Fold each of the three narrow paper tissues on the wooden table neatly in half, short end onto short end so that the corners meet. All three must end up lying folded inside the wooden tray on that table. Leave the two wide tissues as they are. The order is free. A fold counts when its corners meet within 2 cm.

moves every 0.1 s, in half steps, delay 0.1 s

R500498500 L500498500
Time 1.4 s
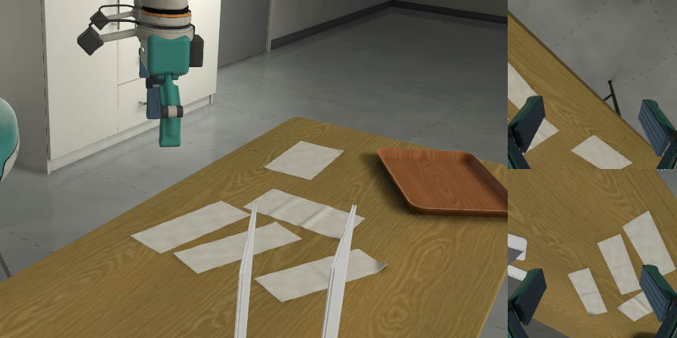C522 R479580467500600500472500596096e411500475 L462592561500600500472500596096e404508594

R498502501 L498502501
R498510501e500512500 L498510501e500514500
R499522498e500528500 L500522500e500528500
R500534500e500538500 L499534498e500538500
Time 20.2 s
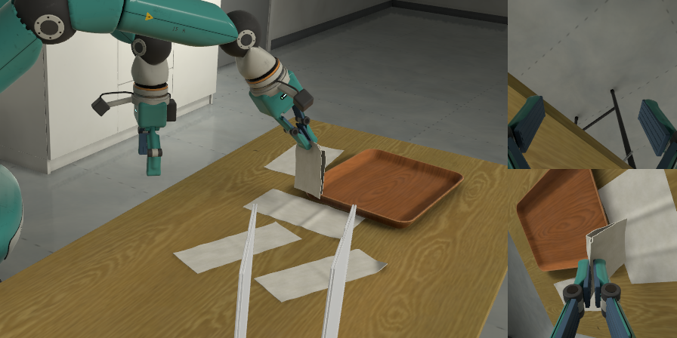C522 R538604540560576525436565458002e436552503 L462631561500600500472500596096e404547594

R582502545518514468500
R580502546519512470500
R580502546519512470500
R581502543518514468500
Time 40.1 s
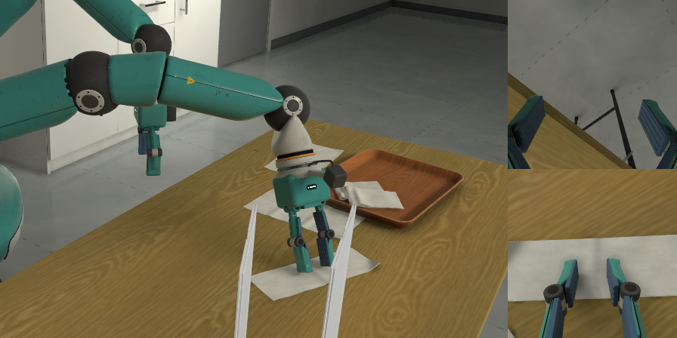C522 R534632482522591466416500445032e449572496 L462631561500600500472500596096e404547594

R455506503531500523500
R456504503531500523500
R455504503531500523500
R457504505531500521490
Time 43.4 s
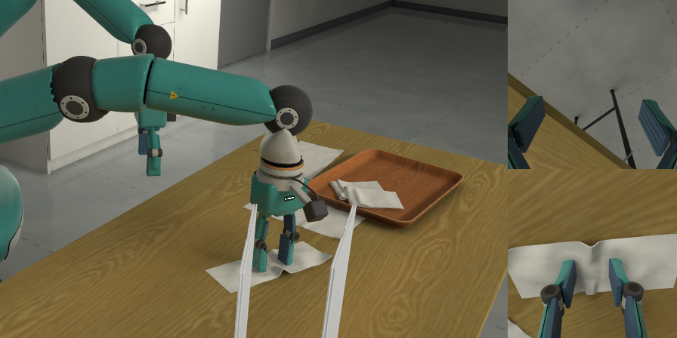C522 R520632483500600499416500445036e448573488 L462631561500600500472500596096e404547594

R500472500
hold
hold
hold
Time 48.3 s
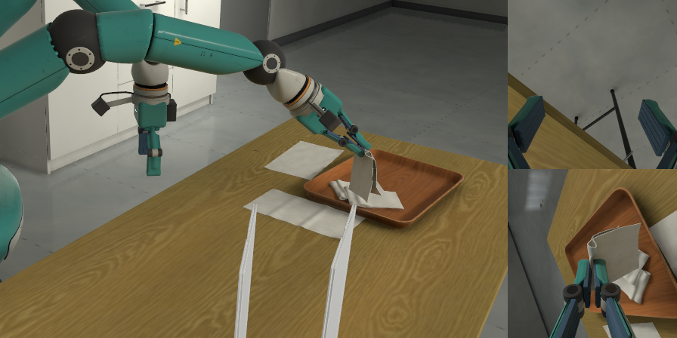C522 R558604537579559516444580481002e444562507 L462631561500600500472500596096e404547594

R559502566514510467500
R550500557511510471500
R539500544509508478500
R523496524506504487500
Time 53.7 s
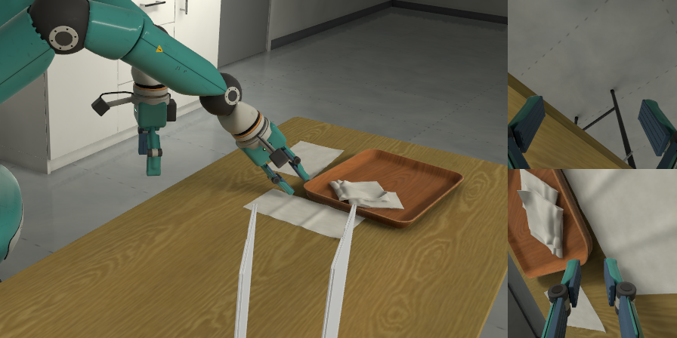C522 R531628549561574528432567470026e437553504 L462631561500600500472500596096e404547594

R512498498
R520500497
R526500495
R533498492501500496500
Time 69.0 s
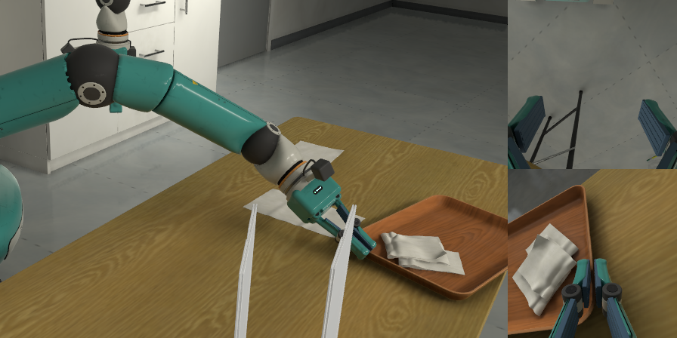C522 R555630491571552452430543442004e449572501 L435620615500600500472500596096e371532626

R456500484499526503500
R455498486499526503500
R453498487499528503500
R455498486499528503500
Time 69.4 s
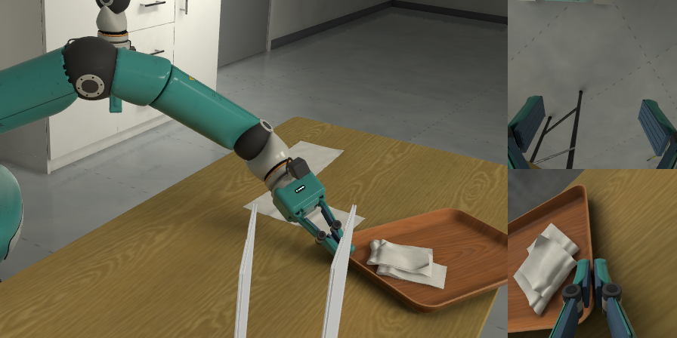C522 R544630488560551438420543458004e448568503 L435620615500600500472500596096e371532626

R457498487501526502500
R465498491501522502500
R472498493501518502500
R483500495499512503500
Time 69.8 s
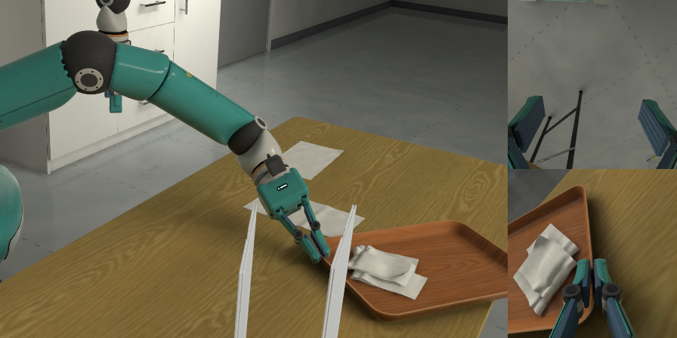C522 R537630486550552430415543471004e447567504 L435620615500600500472500596096e371532626

hold
hold
hold
R484500502501508502500
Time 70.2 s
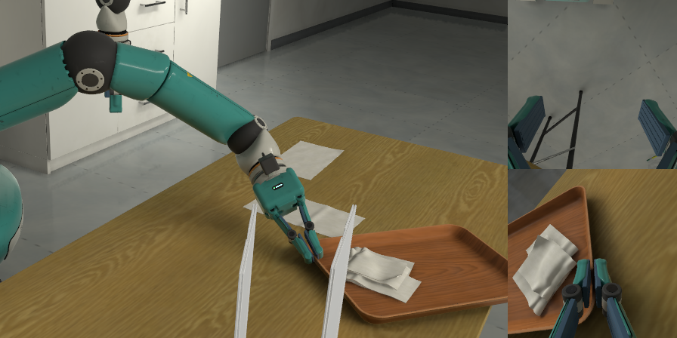C522 R535630485547551428413543474004e448568504 L435620615500600500472500596096e371532626

R465500504501514502500
R448500508501520504500
R438498509501526504500
R434498511501528502500
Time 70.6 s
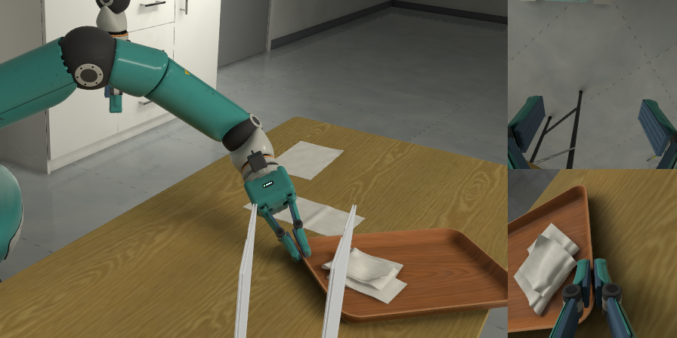C522 R528630486541551424412543481004e446566505 L435620615500600500472500596096e371532626

R434498511501528502500
R434498513501526502500
R436498516501522502500
R437498520501518502500
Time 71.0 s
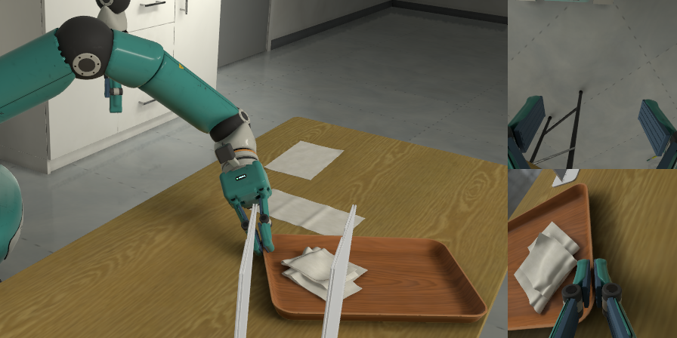C522 R514630489526552418410543499004e445563508 L435620615500600500472500596096e371532626

R438498522501516502500
R438498524501516502500
R440498523501516502500
R440498523501516504500
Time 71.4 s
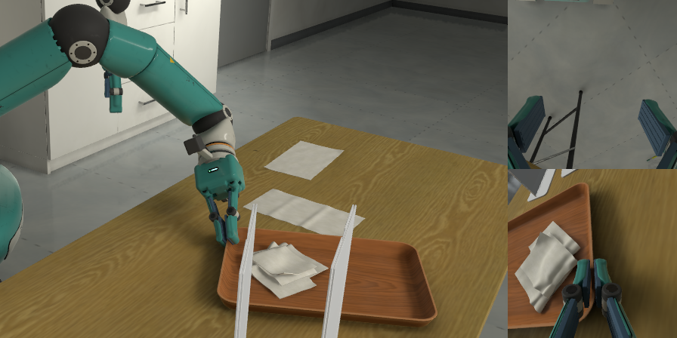C522 R501630494516551416410543509004e442559511 L435620615500600500472500596096e371532626

R439498526501516504500
R442498527501512502500
R442498529501508502500
R442498529501506502500
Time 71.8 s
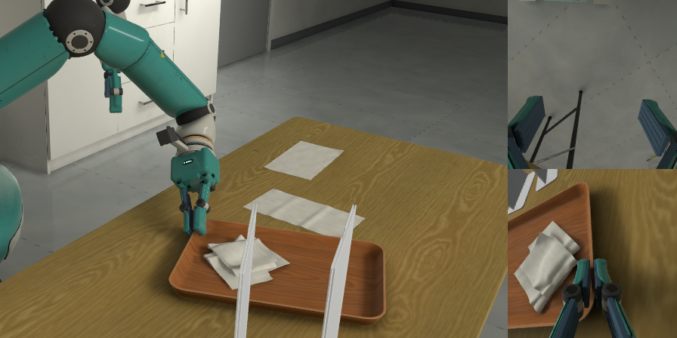C522 R488630500508551415412543518004e439556514 L435620615500600500472500596096e371532626

R442498529501506502500
R444498528503508501500
R447498529
R452498526501506504500
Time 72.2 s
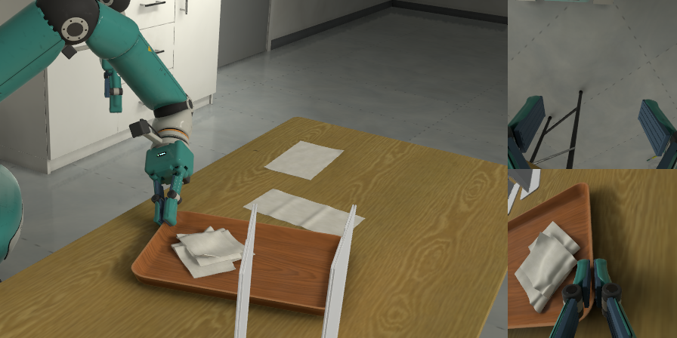C522 R475630507505551414413544521004e436552517 L435620615500600500472500596096e371532626

R462498520
R480498509
R494498502501502502500
hold
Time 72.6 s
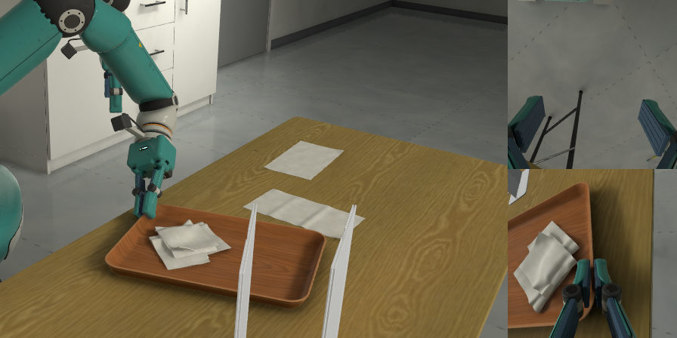C522 R467630511502552414413543524004e434551520 L435620615500600500472500596096e371532626

hold
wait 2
R502498499
hold
hold
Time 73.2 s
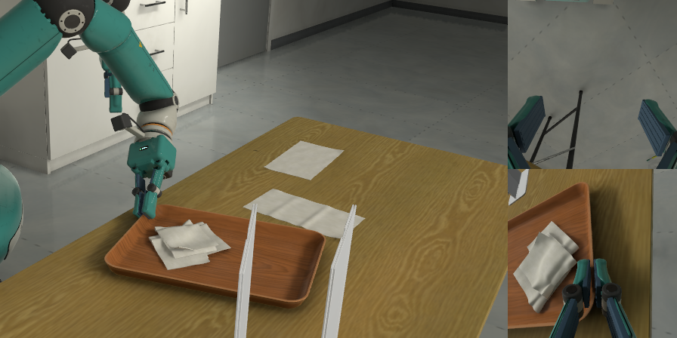C522 R468630511502552414413543524004e434551520 L435620615500600500472500596096e371532626

hold
R499498498501500502512
hold
hold
hold
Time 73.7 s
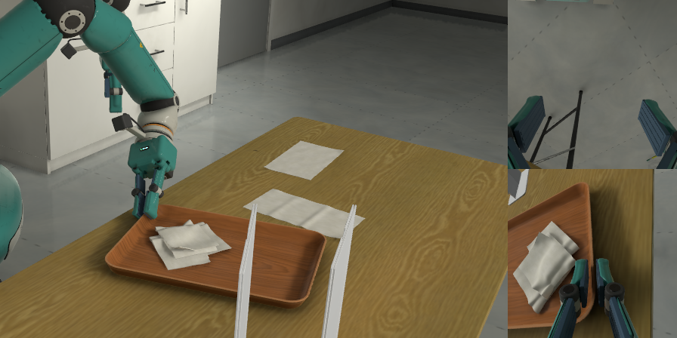C522 R468630511501552414413542524018e434551520 L435620615500600500472500596096e371532626

R496492501
R492482503
R488472502
R488464502
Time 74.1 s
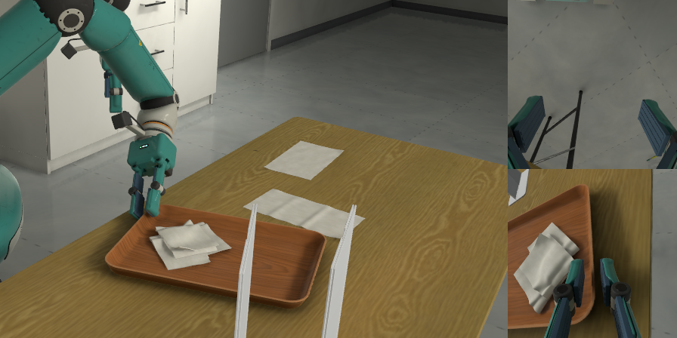C522 R467628511501552414413542524018e432549519 L435620615500600500472500596096e371532626

R496466499507502495503
R504478494518508485500
R512488492525512481500
R516492490527512480500
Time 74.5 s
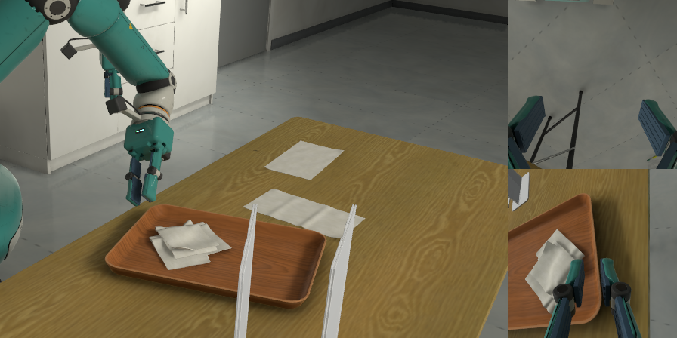C522 R466623511502557418416545529018e428545516 L435620615500600500472500596096e371532626

R519492489527512480500
R521492488527510480500
R521494488527510480500
R521494488527512480500
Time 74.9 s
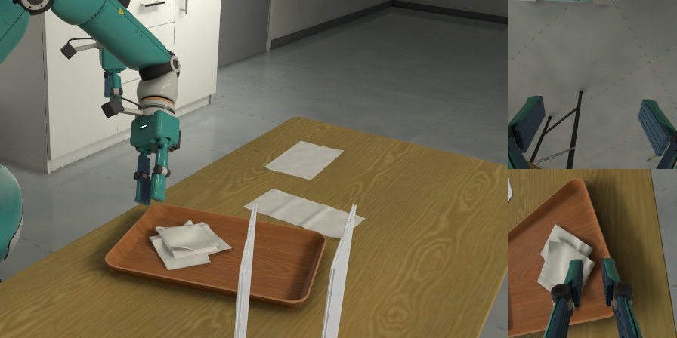C522 R471622509505572431426549546021e424540507 L435620615500600500472500596096e371532626

R522492490527512480503
R522492490529510479500
R519494489529510479500
R521492488527512480500
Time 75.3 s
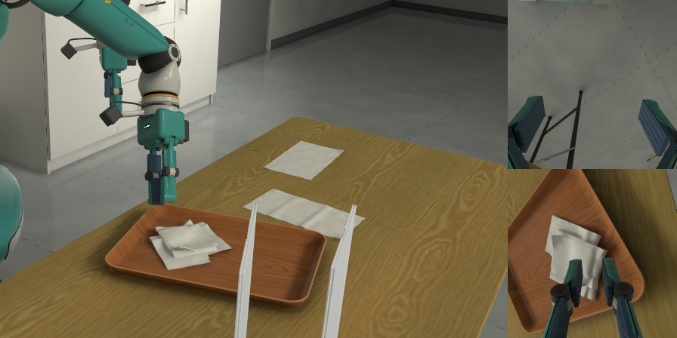C522 R476621506513585449440548565024e417536497 L435620615500600500472500596096e371532626

R520492491524510483500
R514494493520508484500
R509496495513506489500
hold
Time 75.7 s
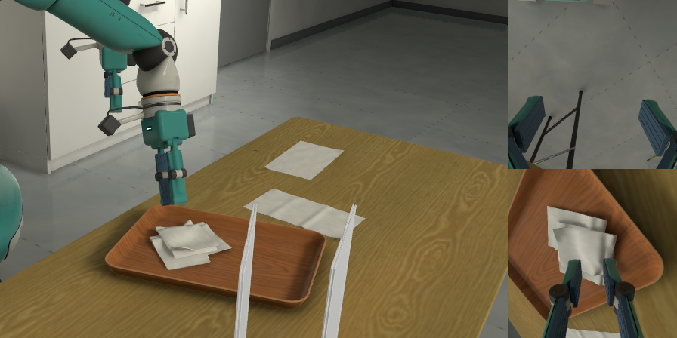C522 R480620504521590462451543576024e413535493 L435620615500600500472500596096e371532626

R502496499502500499500
hold
hold
hold
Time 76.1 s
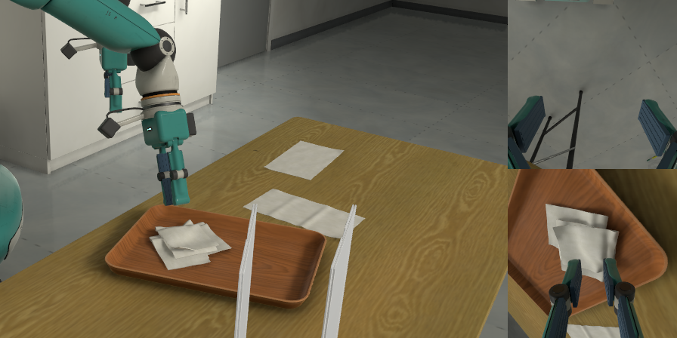C522 R481619504522591464452542577024e412534492 L435620615500600500472500596096e371532626

hold
R498498501
hold
R498498501
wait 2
R500506500510500505500
R500512500519500512500
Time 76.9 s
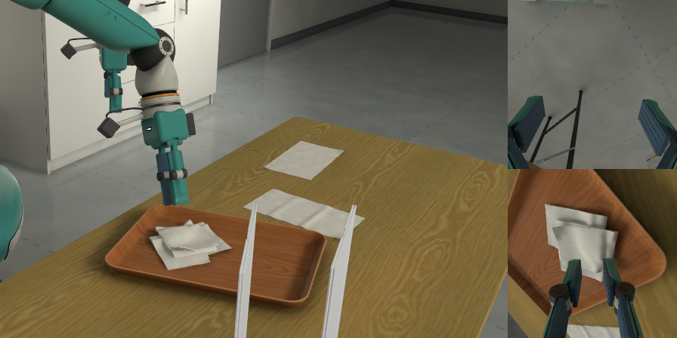C522 R480620504521591465452541578024e412534492 L435620615500600500472500596096e371532626

R500512500522500515500
R501514502524500515500
R501514502524500515500
R500512500524500515497
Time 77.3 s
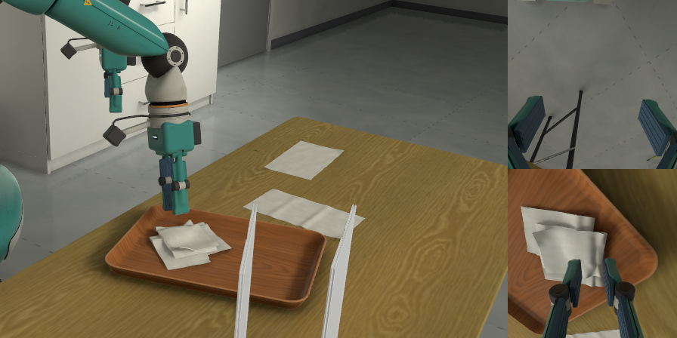C522 R481623504511598482449521583024e414536489 L435620615500600500472500596096e371532626

R500512500524500515497
R501512502524500513500
R500516500513500508500
R497520499
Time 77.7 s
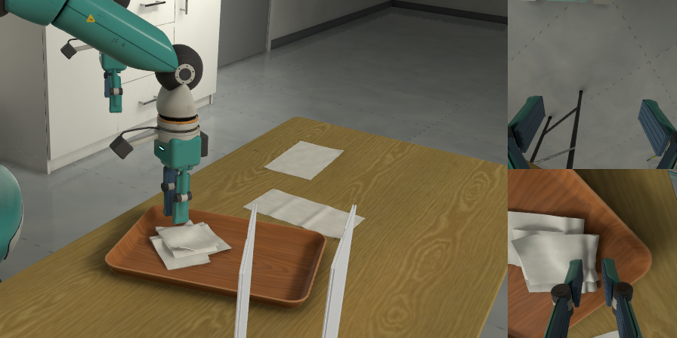C522 R481627505501600499448501585021e417538487 L435620615500600500472500596096e371532626

R498518501
R500512500500500500500
hold
hold
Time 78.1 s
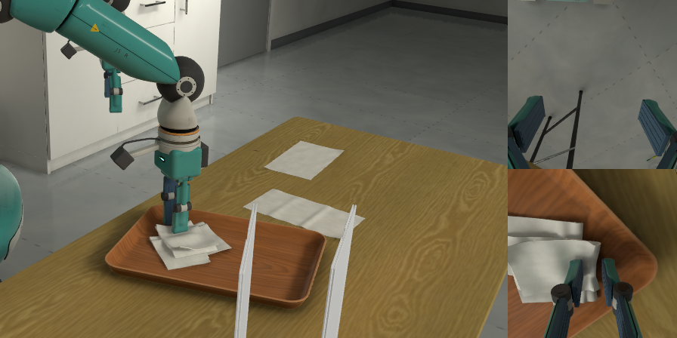C522 R481631505500600500447500585021e419540486 L435620615500600500472500596096e371532626

R498498501
hold
R500498500
hold
R499498498500500500494
R501498496
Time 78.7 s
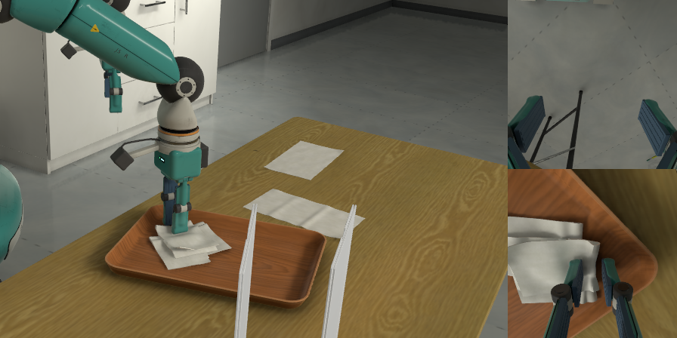C522 R481631505500600500447500585021e419540486 L435620615500600500472500596096e371532626

R504498494500500500489
R504498494
R502498495500500500495
R502498493
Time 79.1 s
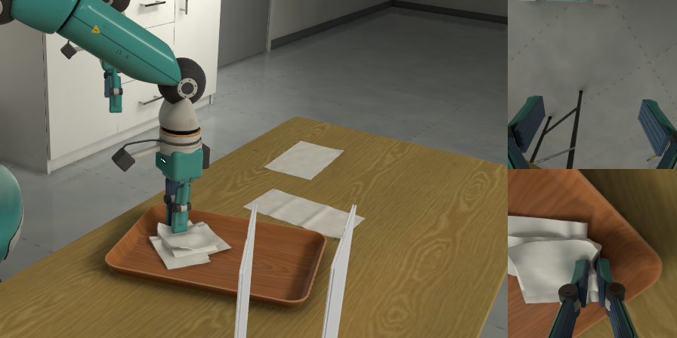C522 R482631504500600500447500585009e420540486 L435620615500600500472500596096e371532626

R502496495
R501496497
R499496498
R497494499
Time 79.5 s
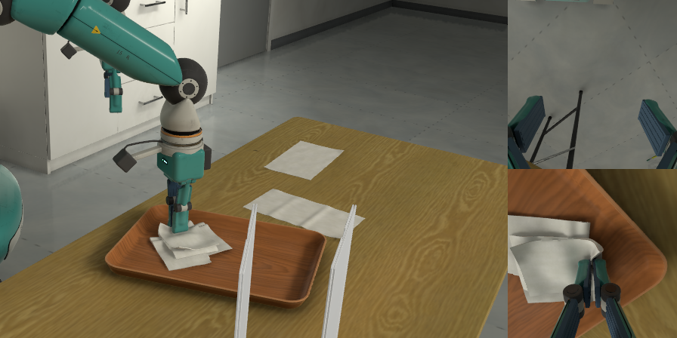C522 R482631503500600500447500585002e420540486 L435620615500600500472500596096e371532626

hold
hold
R500498500
hold
hold
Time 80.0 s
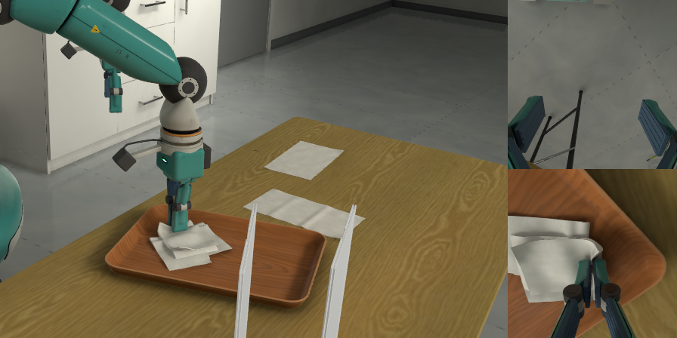C522 R482630503500600500447500585002e420540486 L435620615500600500472500596096e371532626

R501484497
R504470494
R506456492
R506448487
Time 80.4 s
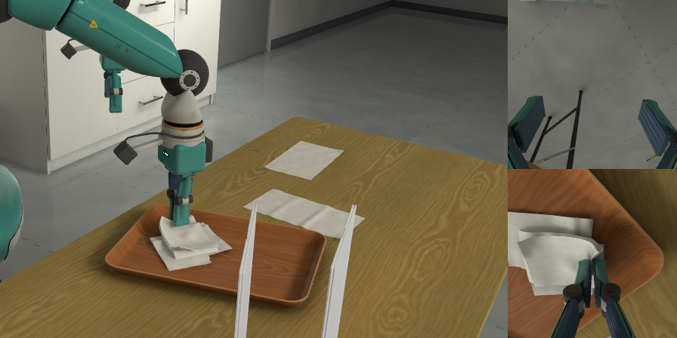C522 R483626502500600500448500585002e419540486 L435620615500600500472500596096e371532626

R512440479
R517432471
R520428465
R522430465
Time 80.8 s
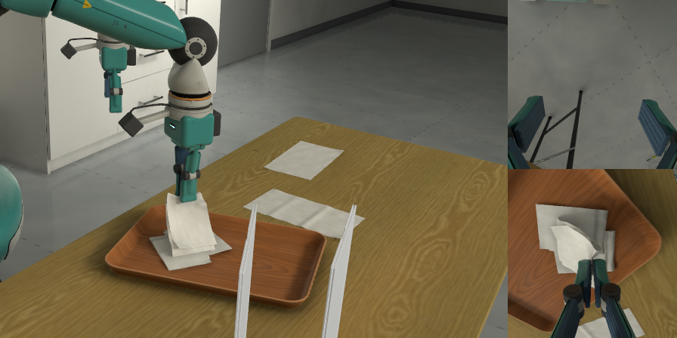C522 R486612497500600500447500585002e416538485 L435620615500600500472500596096e371532626

R519440470
R514454478
R506474487
R502490495
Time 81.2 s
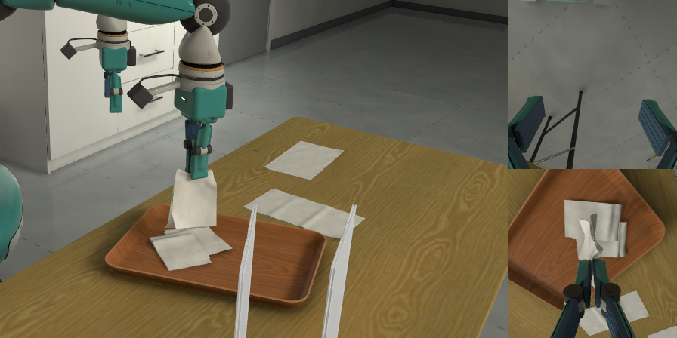C522 R489601491500600500447500585002e418539485 L435620615500600500472500596096e371532626

hold
hold
hold
R498498501
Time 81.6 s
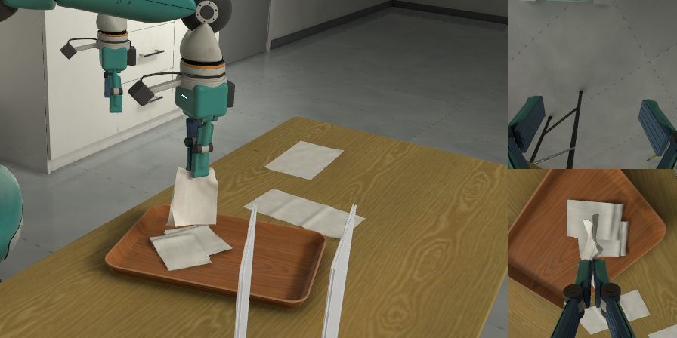C522 R490600490500600500447500585002e418540485 L435620615500600500472500596096e371532626

hold
hold
hold
hold
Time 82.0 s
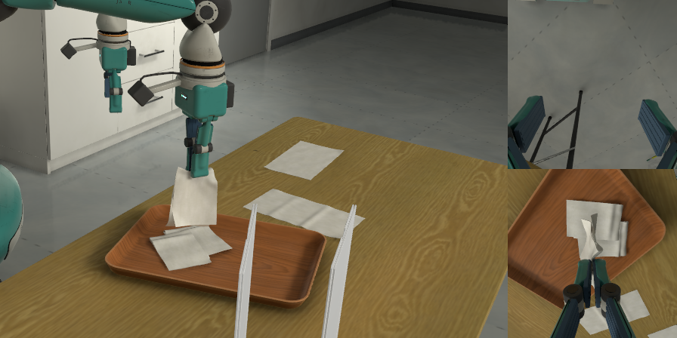C522 R490600490500600500447500585002e418539485 L435620615500600500472500596096e371532626

hold
hold
hold
hold
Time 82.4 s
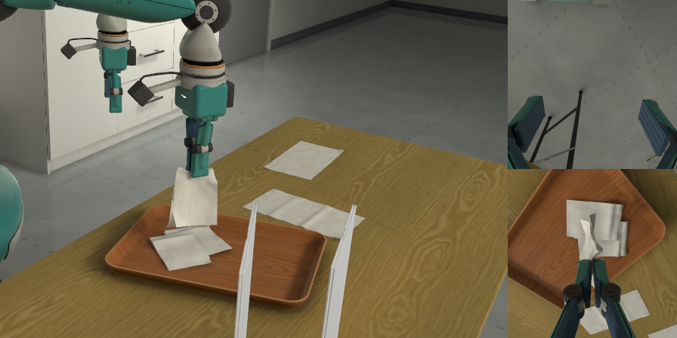C522 R490600490500600500447500585002e418539485 L435620615500600500472500596096e371532626

hold
hold
hold
R505498496502508499500
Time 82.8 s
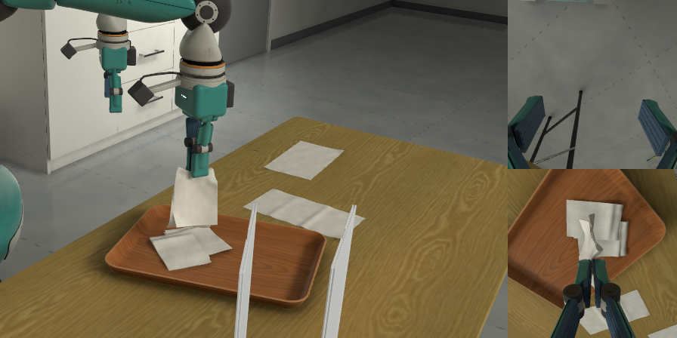C522 R490600490500600500447500585002e418539485 L435620615500600500472500596096e371532626

R511500494505518496500
R514502491507528495500
R515500488507534495500
R518500490507534495500
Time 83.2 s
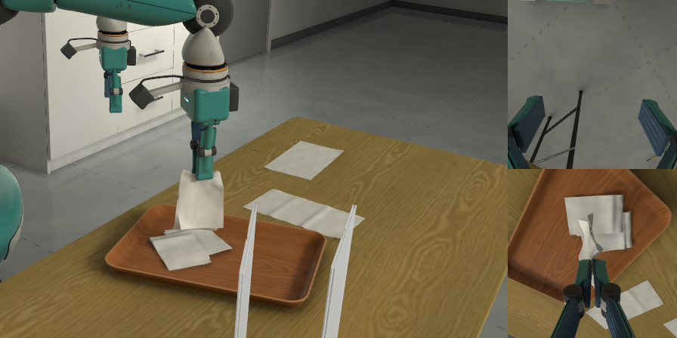C522 R492601489503600503462498592002e418540484 L435620615500600500472500596096e371532626

R518500490508534493500
R517500488508534493500
R517500488508534493500
R519502487507534495500
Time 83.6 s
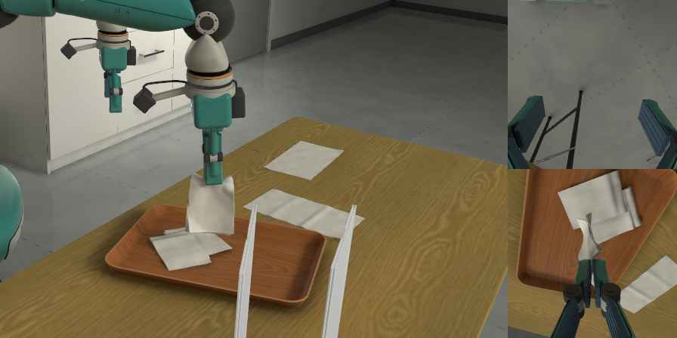C522 R497602486510599508491493599002e419541482 L435620615500600500472500596096e371532626

R519500487507534495500
R517500488508534493500
R517500488508536493500
R518500490507536495500
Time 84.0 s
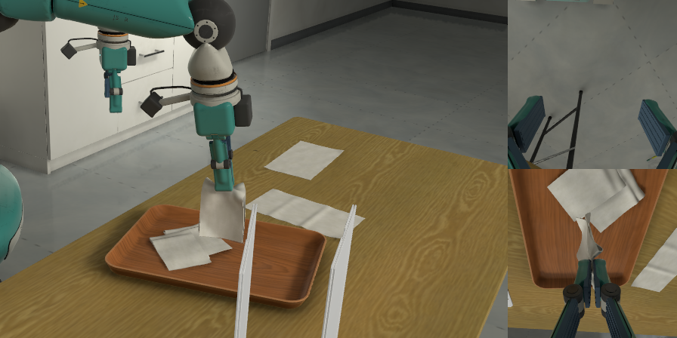C522 R500602484515598510514488598002e420542481 L435620615500600500472500596096e371532626

R519500489507534495500
R519500487508534493500
R517500488508534493500
R517500488506534494500
